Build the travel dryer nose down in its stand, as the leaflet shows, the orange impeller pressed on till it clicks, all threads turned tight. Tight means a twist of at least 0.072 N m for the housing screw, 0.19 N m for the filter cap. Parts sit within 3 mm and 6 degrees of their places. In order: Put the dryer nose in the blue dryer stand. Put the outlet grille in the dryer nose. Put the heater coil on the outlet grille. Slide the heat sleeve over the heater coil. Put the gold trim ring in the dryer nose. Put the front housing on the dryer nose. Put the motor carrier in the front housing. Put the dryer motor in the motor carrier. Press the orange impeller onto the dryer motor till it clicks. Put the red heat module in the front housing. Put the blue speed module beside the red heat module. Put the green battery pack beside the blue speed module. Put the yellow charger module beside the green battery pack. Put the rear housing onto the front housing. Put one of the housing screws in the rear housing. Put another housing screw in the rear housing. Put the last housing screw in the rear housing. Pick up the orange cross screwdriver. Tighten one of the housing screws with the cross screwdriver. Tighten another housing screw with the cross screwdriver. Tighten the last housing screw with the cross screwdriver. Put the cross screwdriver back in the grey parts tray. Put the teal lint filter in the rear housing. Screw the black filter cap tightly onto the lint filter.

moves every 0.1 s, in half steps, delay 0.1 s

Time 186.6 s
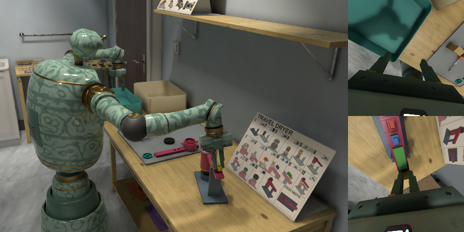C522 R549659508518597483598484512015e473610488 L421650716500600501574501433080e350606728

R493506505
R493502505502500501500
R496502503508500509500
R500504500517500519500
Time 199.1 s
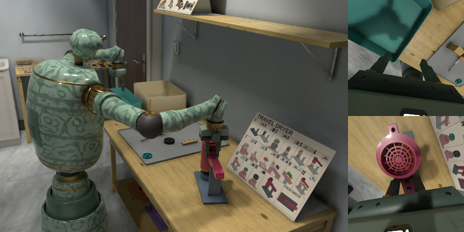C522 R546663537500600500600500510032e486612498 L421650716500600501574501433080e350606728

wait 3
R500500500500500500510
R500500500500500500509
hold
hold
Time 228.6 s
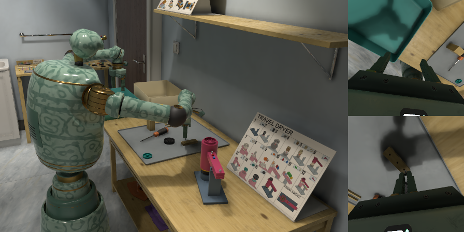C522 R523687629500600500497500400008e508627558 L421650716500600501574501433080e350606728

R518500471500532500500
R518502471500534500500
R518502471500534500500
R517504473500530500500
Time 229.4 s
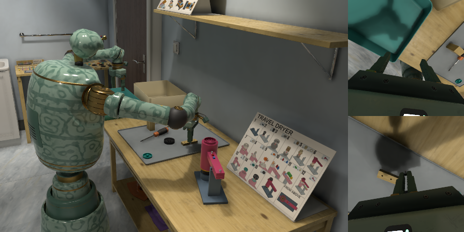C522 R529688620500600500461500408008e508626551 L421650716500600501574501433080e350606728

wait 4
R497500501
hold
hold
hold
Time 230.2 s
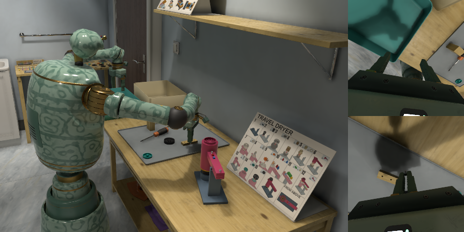C522 R529688620500600500461500408008e508626551 L421650716500600501574501433080e350606728

R498494499 L498494499
R498484499e497484501 L498484499e497482496
R500468500e493468501 L498470499e497464494
R500454500501500498500e490456501 L497456498501500498500e495452493
R498446499e490452501 L497448496e496448491
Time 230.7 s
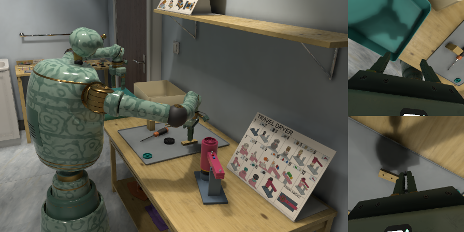C522 R529685620500600500461500408008e508623551 L421647716500600501574501433080e349602728

R498448499e490452501 L499448497e498448492
R498454499e489454503 L500454500e499452493
R498456499e489456503 L500456500e498452492
R500454500e489454503 L500454500e498450492
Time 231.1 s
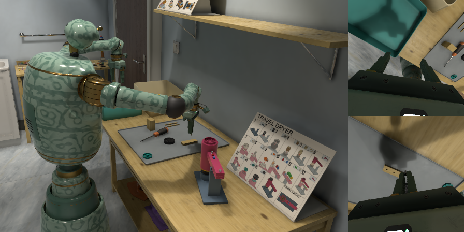C522 R529674620501600501461501408008e506613551 L420636716500600501574500433080e349592726

R500456500e491456504 L498456499e498452492
R498460499e491460504 L498460499e499456493
R498462499e491460504 L500460500e499456493
R500458500e491458504 L500458500e499454493
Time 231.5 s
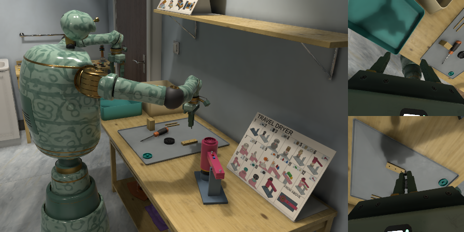C522 R529664620500600501461501408008e503601552 L420626716500600501574500433080e348579724

R500458500e491458504 L498458499e499454493
R498458499e491460504 L500458500e499452493
R498464499e490462506 L500462500e501454494
R500472500e492468507 L500472500500500500500e500460496
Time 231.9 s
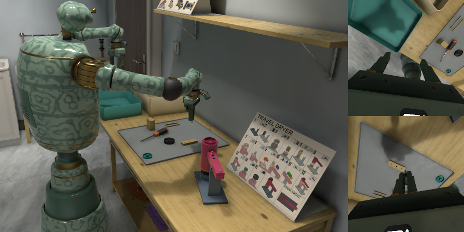C522 R529656620500600501461501408008e502595553 L420619716500600501574500433080e348572723

Le499476497
L500498500
hold
L500496500500500500500
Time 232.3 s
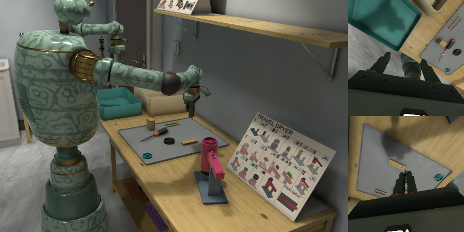C522 R529653620500600501461501408008e500591554 L421616716500600501574501433080e348566723

hold
hold
R500498500499500502500 B500500493
B499499477
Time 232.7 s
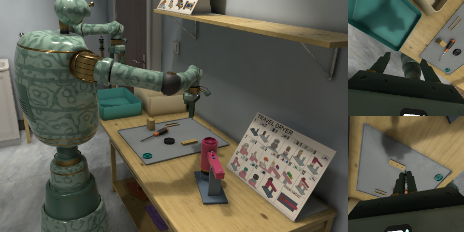C522 R529653620500600501461501408008e500591553 L421615716500600501574501432080e349566723

B499499459
B499499448
B499499448
B499499458
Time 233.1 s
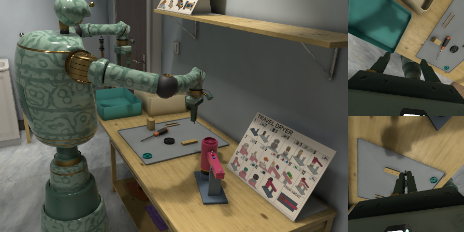C522 R531653604500600500452500412008e496591542 L433615711500600501567500425080e362566724

R497498501 B499499476
hold
hold
hold
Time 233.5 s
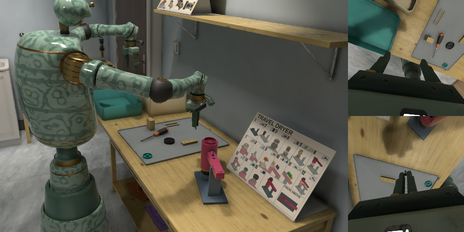C522 R532653591500600500445500416008e492591531 L443615705500600501560501420080e373566725

hold
hold
hold
hold
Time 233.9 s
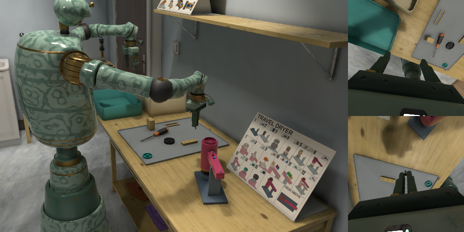C522 R532653591500600500446500416008e492591532 L442615706500600501561501420080e372566725

R504494489500508500500
R510490474500518500500
R516486459500526500500
R520484447500534500500
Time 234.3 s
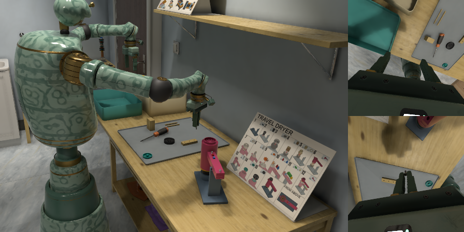C522 R533652588500600500439500421008e492589528 L442615706500600501561500420080e372566725

R522482444500538500500
R523482442500538500500
R523482442498538499500
R522484441498538499500
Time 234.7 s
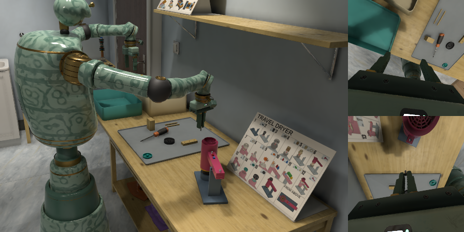C522 R538649578500600500422500437008e491587523 L442615706500600501561500420080e372566725

R521486443498538499500
R522492444500536500500
R519504453500530500500
R513520468500522500500
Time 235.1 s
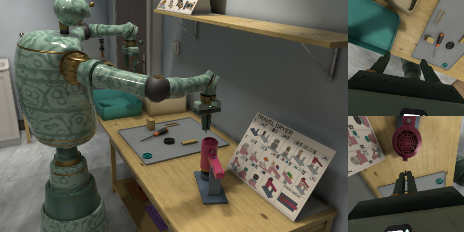C522 R543646564500600500407500463008e489585516 L442615706500600501561500420080e372566725

R505532482498512499500
R501536494
R500524500
hold
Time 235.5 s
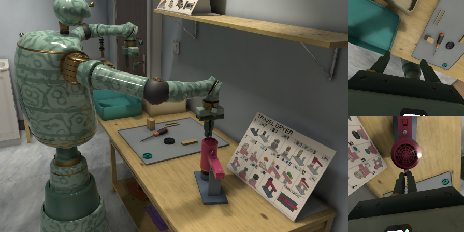C522 R544653561500600499404500471008e489588516 L442615706500600501561501420080e372566725

hold
hold
R497502498503500499500
R495506497
R494508494501500498500
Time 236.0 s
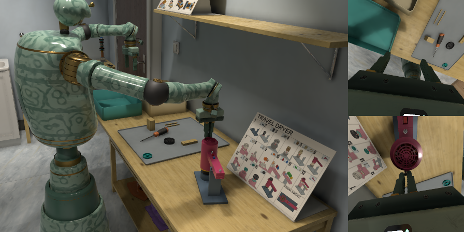C522 R544654561501600500404501471008e488588515 L442615706500600501561501420080e372566725

R497508498
R498510499
R500510500
R498510499
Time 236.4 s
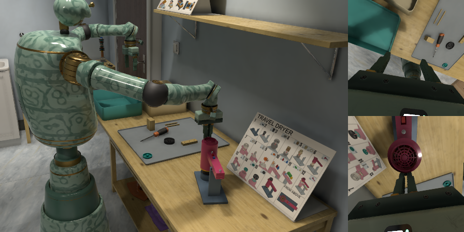C522 R543656561501600500404501471008e488589515 L442615706500600501561501420080e372566725

R498512499
R498512499
R500510500
R500508500
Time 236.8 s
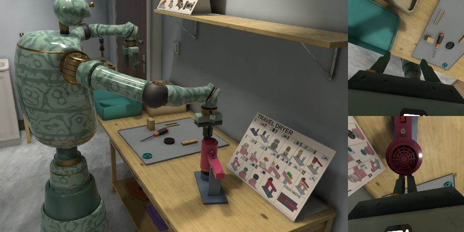C522 R543658561501600500404501470008e488590515 L442615706500600501561501420080e372566725

hold
hold
R498504499500500500511 L510516487
R498500499 L520534472500498500468
